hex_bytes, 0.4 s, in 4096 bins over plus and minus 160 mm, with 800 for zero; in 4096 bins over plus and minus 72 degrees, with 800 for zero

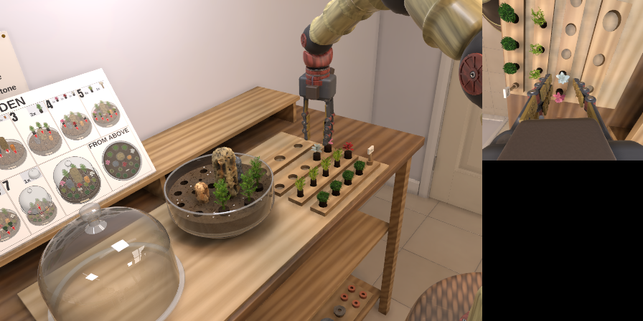R 172 540 1029, 0 100 -1, -86 0 51, 47. Camera 644, -5 51 86, 100 9 0

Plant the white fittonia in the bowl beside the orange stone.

8017FC93180280380FA47
